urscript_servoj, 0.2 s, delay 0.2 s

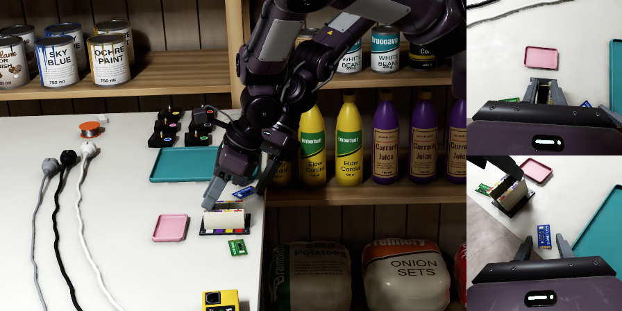R joints 87 -12 -120 69 -21 2 -81, 465 279 16, 12 63 -76, 98 -19 0, 48. L joints -32 120 0 123 -42 -26 -11, 438 428 58, 40 30 -87, 60 -80 0, 27. Torso joints 691. Camera -421 1309 704, 61 -68 -42, -76 -65 -6
servoj([1.5235, -0.2075, -2.0965, 1.2105, -0.3683, 0.0413, -1.4213]) # right
rq_move(144) # right
servoj([-0.5665, 2.0921, 0.0073, 2.1412, -0.7305, -0.4503, -0.1939]) # left
rq_move(193) # left
set_torso([0.691])

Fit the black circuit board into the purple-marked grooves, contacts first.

servoj([1.5243, -0.2096, -2.0956, 1.2084, -0.3714, 0.0432, -1.4201]) # right
rq_move(236) # right
servoj([-0.4566, 2.0969, -0.0284, 2.1719, -0.7808, -0.4066, -0.1833]) # left
rq_move(255) # left
